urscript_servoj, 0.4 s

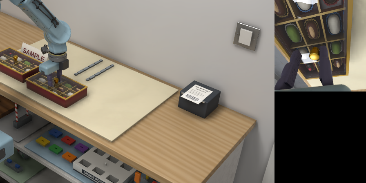R joints 20 16 7 126 -15 45 68, 428 -93 946, 0 0 -100, 100 -1 0, 36. Torso joints 478. Camera -643 -1139 1850, 71 45 -54, 58 -81 8
servoj([0.3544, 0.2815, 0.1230, 2.1938, -0.2548, 0.7811, 1.1816])
rq_move(127)
set_torso([0.478])

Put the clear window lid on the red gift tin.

servoj([0.3623, 0.1444, 0.1236, 2.1520, -0.2854, 0.9921, 1.0900])
rq_move(0)
